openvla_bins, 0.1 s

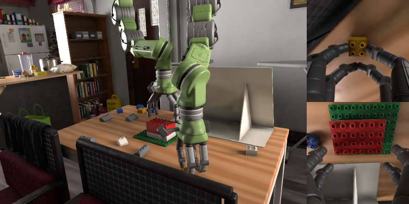R 49 52 871, 6 97 25, -79 -11 61, 114, tips 18 -63 147, 18 68 146, -18 57 146, -18 -57 147. L 105 184 598, 6 97 25, -20 -23 95, 24, tips 18 19 146, 18 -21 146, -18 -5 140, -18 5 140. Base. Camera 358, -6 -97 -25

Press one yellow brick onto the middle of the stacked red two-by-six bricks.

124 122 127 127 133 129 180 128 128 128 128 123 128 128 127 128 128 130 128 127 121 128 129 130 127 19 128 128 128 128 128 128 128 128 128 128 128 128 128 128 128
